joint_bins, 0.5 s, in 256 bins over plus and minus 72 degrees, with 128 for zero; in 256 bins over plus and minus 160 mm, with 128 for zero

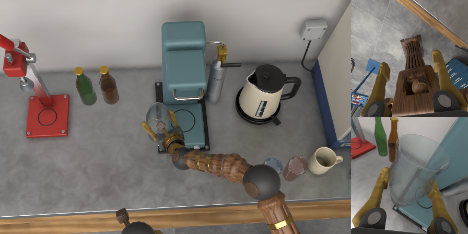R joints 120 22 15 78 36 34 -49, 722 -395 201, 83 -35 -44, -39 -92 0, 88. L joints 155 -11 40 64 -9 -89 41, 430 -30 444, 0 0 -100, 0 -100 0, 100. Torso joints 471. Camera 302 20 1510, 27 -32 -91, -75 -66 1

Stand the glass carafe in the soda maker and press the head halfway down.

128 140 123 124 125 125 127 200 128 128 128 127 128 128 128 255 127
